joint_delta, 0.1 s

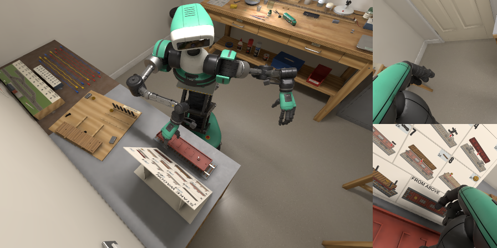R joints 99 11 -85 90 52 -104 100, 544 32 959, 1 0 -100, 88 -47 1, 46, tips 15 6 124, 15 90 125, 6 43 75, -10 40 66, -22 39 59. L joints 136 138 -84 131 79 -95 12, 240 540 1029, 0 0 -100, -90 -43 1, 96, tips 15 12 123, 21 -106 124, 4 -106 125, -13 -107 122, -28 -104 102. Torso joints 211. Base. Camera 927 305 1826, -50 -23 -84, -34 94 -5

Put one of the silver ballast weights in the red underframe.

R520581480533535488547483t500513500i500488500m500500500r500500500l500500500 L499500498500498502500500 B500500500
